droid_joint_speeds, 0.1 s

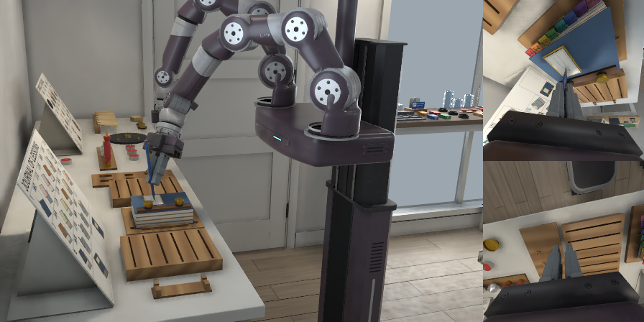R joints 23 18 39 100 0 22 -22, 374 -323 991, 0 0 -100, 2 100 0, 12. L joints -44 32 51 59 134 -48 -55, 459 -29 980, 37 39 -84, -72 69 1, 7. Torso joints 823. Base. Camera 645 1284 1426, -30 -91 -28, -95 30 3

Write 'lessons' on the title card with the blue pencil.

[0.00, 0.00, 0.00, 0.00, 0.00, 0.00, 0.00, 0.88, 0.01, -0.02, 0.02, 0.02, -0.01, 0.02, 0.01, 1.00, 0.000, 0.000, 0.000, 0.00]
